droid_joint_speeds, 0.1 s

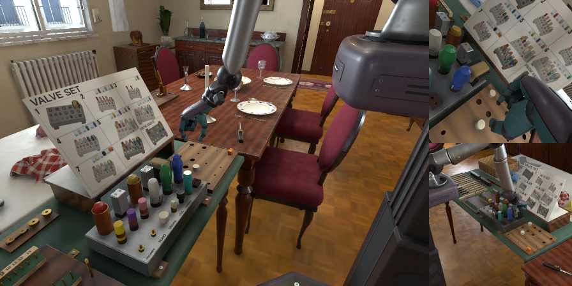R joints 27 73 6 96 -55 -26 9, 531 -100 171, 0 0 -100, 94 35 0, 20, tips 15 22 124, 15 72 125, 6 43 74, -10 41 66, -22 39 59. Torso joints 966. Base. Camera 183 541 558, 34 -81 -49, -92 -40 2

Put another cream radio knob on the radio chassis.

[0.01, 0.64, -0.05, -0.58, -0.03, -0.07, -0.04, 0.79, 0.000, 0.000, 0.000, 0.000, 0.000, 0.000, 0.000, 0.000, 0.000, 0.000, 0.000, 0.000, 0.000, 0.000, 0.000, 0.000, 0.000, 0.000, 0.00]
